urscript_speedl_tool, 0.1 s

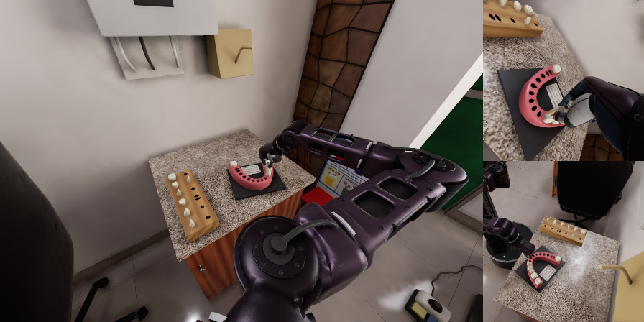R 101 411 485, 12 99 8, -69 2 72, 4, tips 14 28 104, 13 50 105, 6 38 52, -8 36 47, -18 35 42. Base. Head -69 39. Camera 543, 0 63 78, 100 0 0

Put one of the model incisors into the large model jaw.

speedl(in_tool([0.003, 0.002, 0.037, -0.03, 0.10, 0.00]), a=5)
rq_move(255)
set_thumb([0.000, 0.000, 0.000])
set_index([0.000, 0.000, 0.000])
set_middle([0.000, 0.000, 0.000])
set_ring([0.000, 0.000, 0.000])
set_little([0.000, 0.000, 0.000])
set_base([0.000, 0.000, 0.00])
set_head([0.00, 0.00])
